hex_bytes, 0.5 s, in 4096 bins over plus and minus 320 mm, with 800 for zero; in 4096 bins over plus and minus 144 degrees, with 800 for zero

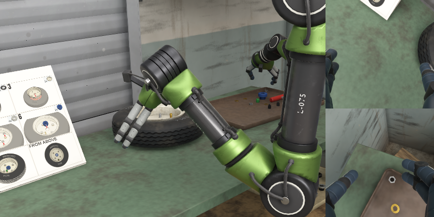R 405 445 1864, 15 77 63, 93 11 -35, 70, tips 0 -44 146, 12 43 147, -12 43 146. L -82 353 1049, -46 81 36, 37 -20 91, 126, tips 0 75 146, 12 -74 146, -12 -74 146. Base. Camera 505, -1 29 96, 100 4 0

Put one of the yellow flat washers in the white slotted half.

7A177287480080080071A800800800800800800800800800800800800800800800000800800800800800800800800800800800800
